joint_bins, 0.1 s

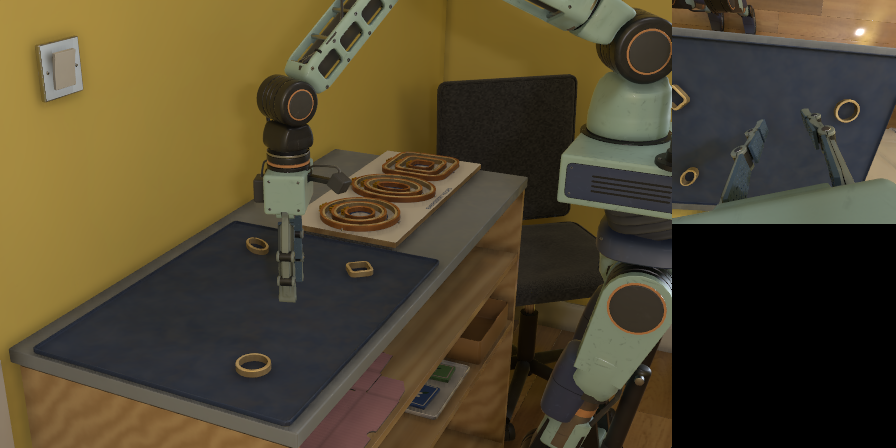R joints -30 58 26 80 -29 49 44, 437 421 88, 0 0 -100, -34 94 0, 60. Torso joints 432. Base. Camera -189 1521 693, 41 -83 -38, -89 -45 0

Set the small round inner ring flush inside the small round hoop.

118 136 126 110 130 137 133 111 128 128 128 128
